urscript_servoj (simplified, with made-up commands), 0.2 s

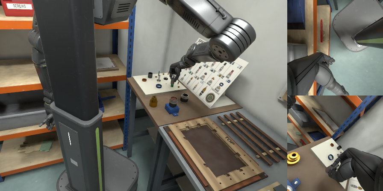R joints -15 66 -25 114 75 -35 -44, 320 -266 935, 0 -1 -100, 48 88 0, 7, tips 13 26 104, 13 55 105, 6 38 53, -8 35 47, -18 35 43. L joints -25 9 -8 32 10 -25 11, -111 273 624, -81 -5 -58, -56 -18 81, 81, tips 13 10 103, 18 -89 104, 3 -90 105, -11 -90 102, -24 -88 86. Torso joints 926. Base. Camera -521 -512 1375, 75 37 -55, 49 -87 9
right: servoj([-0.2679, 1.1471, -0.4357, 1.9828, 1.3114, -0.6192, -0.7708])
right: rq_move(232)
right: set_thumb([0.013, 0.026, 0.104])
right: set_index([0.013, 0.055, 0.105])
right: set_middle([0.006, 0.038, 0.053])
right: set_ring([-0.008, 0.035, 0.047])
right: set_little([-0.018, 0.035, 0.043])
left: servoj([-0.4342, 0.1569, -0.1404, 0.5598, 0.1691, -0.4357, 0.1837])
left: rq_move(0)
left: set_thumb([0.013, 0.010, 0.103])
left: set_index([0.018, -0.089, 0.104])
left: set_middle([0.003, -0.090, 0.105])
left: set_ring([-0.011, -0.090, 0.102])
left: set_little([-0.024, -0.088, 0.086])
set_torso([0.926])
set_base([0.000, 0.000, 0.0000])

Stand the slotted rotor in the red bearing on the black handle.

right: servoj([-0.5755, 1.3915, -0.3582, 2.0421, 1.5623, -0.3428, -0.9565])
right: rq_move(255)
right: set_thumb([0.014, 0.039, 0.101])
right: set_index([0.015, 0.042, 0.101])
right: set_ring([-0.008, 0.035, 0.048])
set_base([0.000, 0.000, 0.0002])
